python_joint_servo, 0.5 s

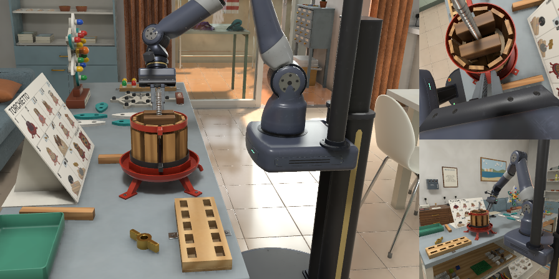R joints 7 29 95 32 64 66, 469 55 195, 0 48 -88, 100 0 0, 12. Torso joints 517. Base. Camera 493 1378 587, -13 -93 -35, -99 13 2
arm.servo_j([0.129, 0.509, 1.658, 0.562, 1.118, 1.152])
arm.gripper.move(0.012)
torso.move(0.517)
base.move(0.000, 0.000, 0.000)

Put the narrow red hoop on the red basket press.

arm.servo_j([0.133, 0.522, 1.662, 0.574, 1.107, 1.134])
arm.gripper.move(0.000)
